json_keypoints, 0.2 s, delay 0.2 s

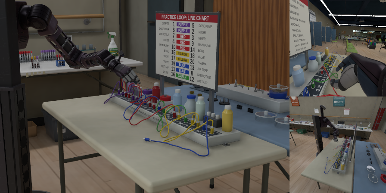R 56 -622 191, 18 -63 -75, -83 -50 22, 14, tips 12 21 104, 13 58 105, 5 36 62, -8 34 56, -18 33 50. Base. Camera -1667 -950 526, 96 16 -22, 17 -99 0
{"arm": {"points": [33.8, -546.4, 281.6, 69.9, -613.5, 187.4, 41.5, -630.7, 194.9], "thumb": [12.3, 20.6, 104.0], "index": [12.5, 58.0, 105.1], "middle": [4.9, 36.4, 62.3], "ring": [-8.3, 33.6, 55.5], "little": [-18.0, 32.8, 49.9]}, "base": [0.0, 0.0, 0.000]}

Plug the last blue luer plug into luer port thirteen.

{"arm": {"points": [32.2, -546.1, 281.7, 68.4, -613.3, 187.6, 40.1, -630.4, 195.0], "thumb": [12.5, 20.7, 104.1], "index": [12.3, 58.2, 105.0], "middle": [4.7, 36.5, 62.5], "ring": [-8.3, 33.6, 55.6], "little": [-17.7, 33.0, 49.6]}, "base": [-67.3, -84.7, -0.080]}
